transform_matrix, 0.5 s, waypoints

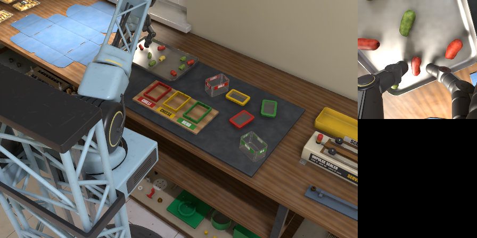R 818 411 39, 1 -1 -100, -78 63 -2, 32, tips 0 -29 176, 30 123 159, 0 26 178, -30 122 159. Base. Camera -445 -563 1119, 61 37 -70, 52 -86 0
matrix: -0.627 -0.779 0.014 0.818 -0.779 0.627 -0.013 0.411 0.001 -0.019 -1.000 0.039; gripper: 0.032; thumb: 0.000 -0.029 0.176; index: 0.030 0.123 0.159; middle: 0.000 0.026 0.178; ring: -0.030 0.122 0.159
base: 0.000 0.000 0.000

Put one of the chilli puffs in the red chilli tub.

matrix: -0.627 -0.779 0.012 0.818 -0.779 0.627 -0.015 0.410 0.005 -0.019 -1.000 0.037; gripper: 0.020; thumb: 0.000 -0.021 0.176; index: 0.030 0.125 0.157; middle: 0.000 0.020 0.178; ring: -0.030 0.125 0.156
